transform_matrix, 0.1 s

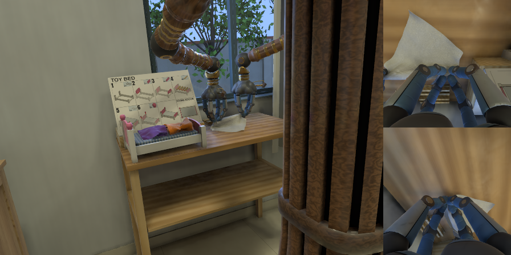R 768 -268 823, 0 0 -100, -40 92 0, 4, tips 0 -9 179, 8 2 179, 1 14 180, -10 -1 179. L 774 -87 817, 0 0 -100, -69 72 0, 15, tips 0 19 179, 17 0 178, 0 -16 178, -15 -1 180. Base. Camera -446 514 1144, 90 -34 -26, -37 -92 -8
right matrix: -0.918 -0.397 -0.001 0.768 -0.397 0.918 0.001 -0.268 0.001 0.001 -1.000 0.823; gripper: 0.004; thumb: 0.000 -0.009 0.179; index: 0.008 0.002 0.179; middle: 0.001 0.014 0.180; ring: -0.010 -0.001 0.179
left matrix: -0.725 -0.689 -0.004 0.774 -0.689 0.725 -0.001 -0.087 0.004 0.002 -1.000 0.817; gripper: 0.015; thumb: 0.000 0.019 0.179; index: 0.017 0.000 0.178; middle: 0.000 -0.016 0.178; ring: -0.015 -0.001 0.180
base: 0.000 0.000 0.000

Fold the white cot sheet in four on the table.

right matrix: -0.918 -0.397 -0.001 0.768 -0.397 0.918 0.001 -0.269 0.001 0.001 -1.000 0.823; gripper: 0.000; thumb: 0.000 0.011 0.166; index: -0.021 0.000 0.157; middle: 0.000 -0.017 0.159; ring: 0.019 0.000 0.157
left gripper: 0.045; thumb: 0.000 0.033 0.179; index: 0.033 0.000 0.179; middle: 0.000 -0.032 0.179; ring: -0.031 0.000 0.178
